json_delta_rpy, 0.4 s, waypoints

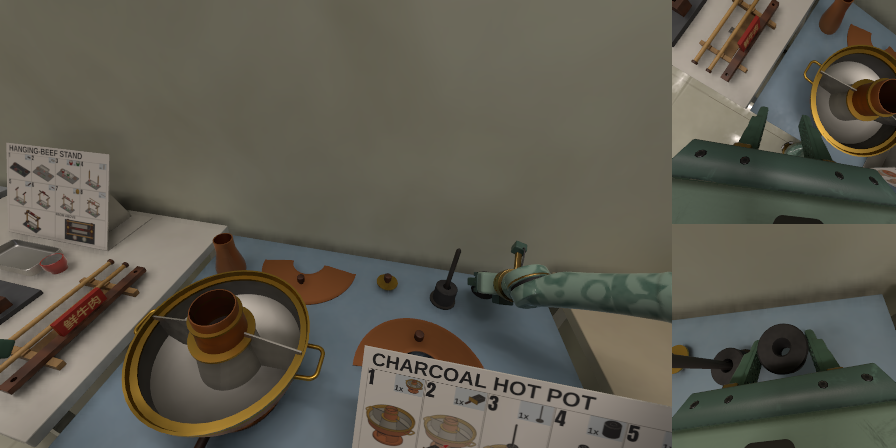R 536 -541 79, 65 -28 -71, -39 -92 0, 57. L 447 337 323, 46 -9 -88, -18 -98 0, 44. Base. Head -16 36. Camera 153 -24 643, 78 -22 -59, -28 -96 0

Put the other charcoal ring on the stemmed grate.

{"right": {"position": {"x": -38.5, "y": 51.2, "z": 149.5}, "rotation": {"roll": -0.2, "pitch": 0.1, "yaw": 5.5}, "grip": 0.43}, "left": {"position": {"x": -0.4, "y": 0.2, "z": 0.1}}, "head": {"pan": 0.0, "tilt": 0.2}}
